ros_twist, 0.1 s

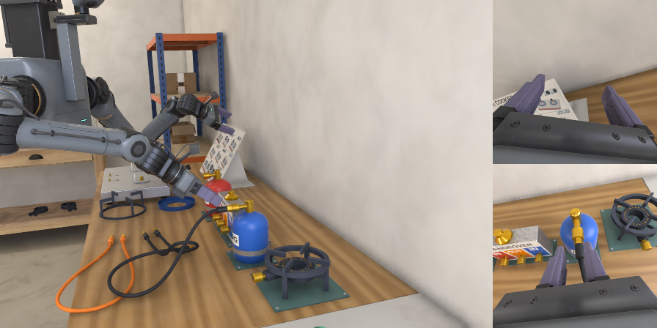R 585 -199 1012, 70 34 -63, 44 -90 1, 30. L 529 464 1143, 72 54 -43, 22 -77 -60, 94. Base. Camera 806 -1256 1344, -12 97 -21, 99 11 -3

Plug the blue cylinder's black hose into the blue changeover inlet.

right_twist: {linear: {x: -0.138, y: 0.047, z: 0.015}, angular: {x: -0.21, y: 0.18, z: 0.59}}
right_gripper: {position: 0.030}
left_twist: {linear: {x: 0.000, y: 0.000, z: 0.000}, angular: {x: 0.00, y: 0.00, z: 0.00}}
left_gripper: {position: 0.094}
cmd_vel: {linear: {x: 0.000, y: 0.000}, angular: {z: 0.00}}
